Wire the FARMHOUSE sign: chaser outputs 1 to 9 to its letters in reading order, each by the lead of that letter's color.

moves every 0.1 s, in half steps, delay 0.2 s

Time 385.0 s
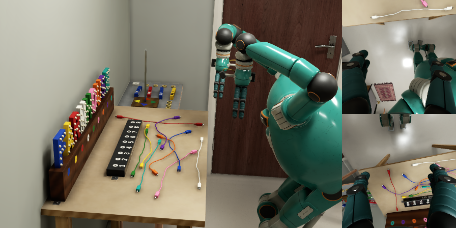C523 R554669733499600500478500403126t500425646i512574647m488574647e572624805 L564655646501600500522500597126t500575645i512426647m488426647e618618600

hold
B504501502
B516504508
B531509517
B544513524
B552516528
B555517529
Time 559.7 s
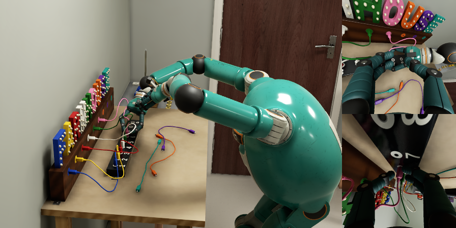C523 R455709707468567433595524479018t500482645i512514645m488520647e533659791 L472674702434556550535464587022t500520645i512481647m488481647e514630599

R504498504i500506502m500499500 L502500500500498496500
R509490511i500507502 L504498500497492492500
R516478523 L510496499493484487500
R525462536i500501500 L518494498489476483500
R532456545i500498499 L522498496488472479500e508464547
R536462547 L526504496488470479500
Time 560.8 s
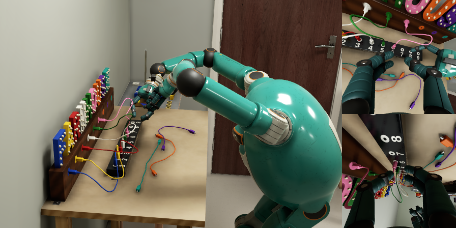C523 R467698723468567433595524479022t500480646i512520646m488519647e548653804 L480677699438576519496473596022t500520645i512481647m488481647e516621614

R534488589 L518536498485468485500
R521482584 L516530499485468487500
R509486577 L516536497485468487500
R503490562 L514538497485466487500
R500494542 L514538497483466488500
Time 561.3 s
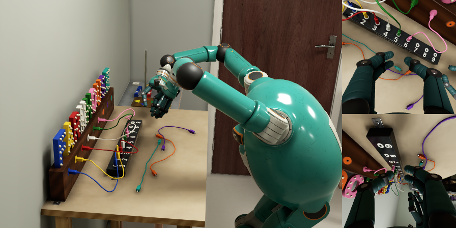C523 R477694745468567433595524479022t500480646i512519646m488519647e566650812 L485685698449586491465489593022t500520645i512481647m488481647e516621630

R498496522 L514540499483468490500
L514542497483468492500
L512542497483468492500
L512542499481468492500
L512544499480468494500e513532561
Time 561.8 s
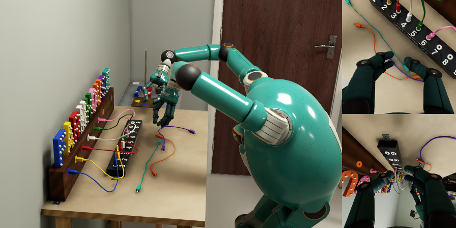C523 R478692755469567433595524479022t500480646i512519646m488519647e569650813 L490695697465586464438507578022t500520645i512481647m488481647e516628645

L510542499478468496500e522526566
L506538501478468496500e530526571
L502538502478468496500e534536573
L498532502482472498500e527544563
L498520502486480499500
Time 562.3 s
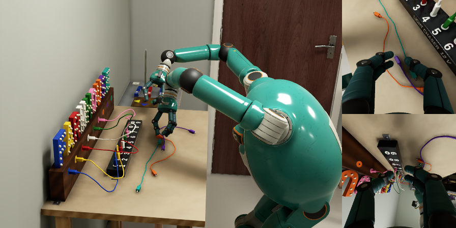C523 R478692755468567433595524479022t500480646i512519646m488519647e569650813 L493706696484578440418524553022t500520645i512481647m488481647e520637662

L500512500490488499500
hold
hold
hold
L502512496
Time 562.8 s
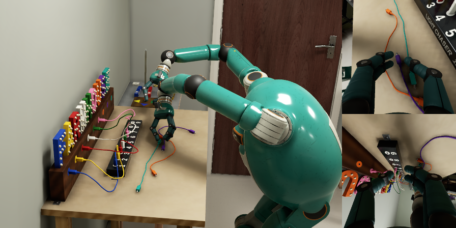C523 R478692755469567433595524479022t500480646i512519646m488519647e569650813 L493711696496571430411530535022t500520645i512481647m488481647e524646672

L507524493
L509530493
L506530495
L504524496
L502516498500502500500
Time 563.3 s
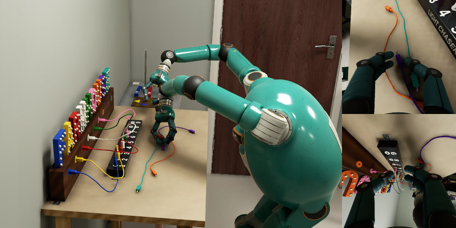C523 R478692755468567433595524479022t500480646i512519646m488519647e569650813 L494715695496571430412530536022t500520645i512481647m488481647e523647671

L500508500
hold
Lt500501501
hold
Lt500498501i500505500m500504500
L502502498t500496501i500506500m500505500
L502502496i500506500m500505500
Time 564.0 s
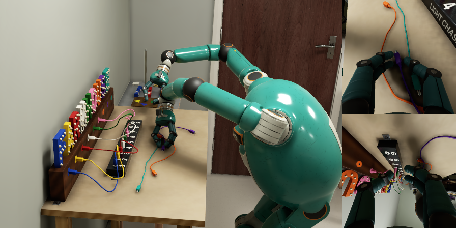C523 R478692755468567433595524479022t500480646i512519646m488519647e569650813 L494718694495571430412529536021t500519645i512481647m488481647e523648671

R500500500 Lt500495500i500506499m500505500
Lt500495500i500506500m500505500
Lt500495500i500506500m500505500
Lt500500499i500505500m500501500
L498500500t500501499i500506499
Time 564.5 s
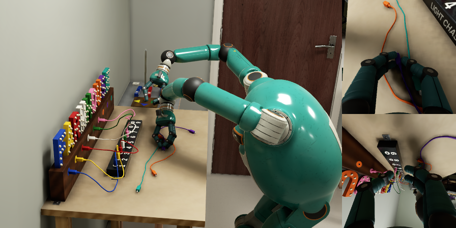C523 R478692755469567433595524479022t500480646i512519646m488519647e569650813 L495719694495571430412530536008t500513646i512489647m488487647e522648671

Li500506500
L500500500t500487495i500508496m500511496
Lt500476488i500515491m500520491
L500498500t500476488i500514491m500520491
L500490500t500482491i500508495m500518492
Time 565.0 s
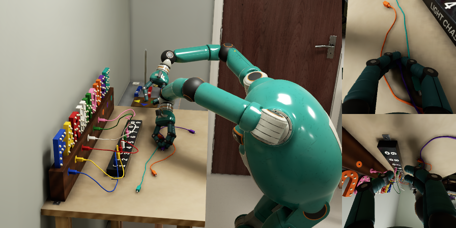C523 R478692755468567433595524479022t500480646i512519646m488519647e569650813 L495718694495571430412530536002t500512645i512497646m488488647e522648671

L500478500t500485492i500505497m500517492
L504460496500498500500t500485492i500506497m500518492
L509444489t500484492m500519492
L520442474500496500500i500507496m500520491
L534448457500496500500t500483491i500508496
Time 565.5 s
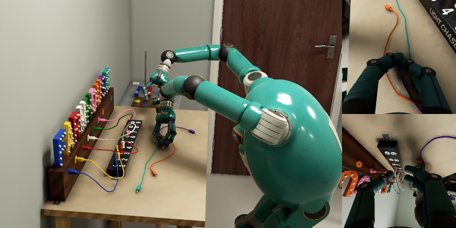C523 R478692755468567433595524479022t500480646i512519646m488519647e569650813 L495714694495571430412530536000t500508644i512501643m488487648e523645670

L545456442500496500500
L552464430500494500500t500481489i500510495m500522490
L555474424500494498500t500478487i500512493m500524488
L553480420500494498500t500475485i500513492m500527487e500444432
L547488418500494500500t500474483i500514491m500528485
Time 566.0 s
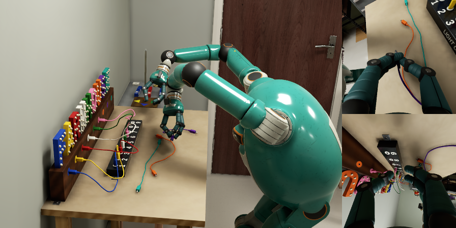C523 R478692755469567433595524479022t500480646i512519646m488519647e569650813 L505701681497571430410529533000t500507644i512502643m488487648e521628656

L545496416500494500500i500514491m500529485
L541508415498494498500
L537516417498494498500
L533526419500494500500
L529534420500494500500
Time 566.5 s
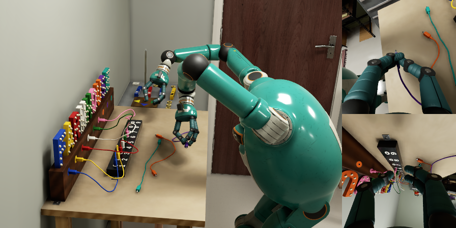C523 R478692755469567433595524479022t500480646i512519646m488519647e569650813 L518698659501571430409529529000t500506643i512503642m488486648e520616638

L522544430500494498500e491508459
L513550445500494498500
L507556464
L504556482500496500500
L501544492498496500500
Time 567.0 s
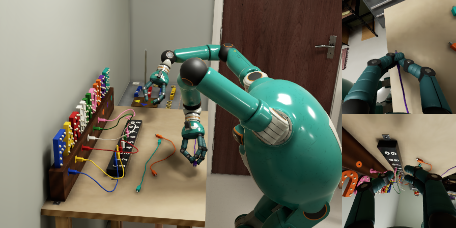C523 R478692755469567433595524479022t500480646i512519646m488519647e569650813 L524708639505571430408530524000t500506643i512503642m488486648e518617625

L500528498500496500500
L500512500
hold
hold
Lt500481489i500511494m500523489
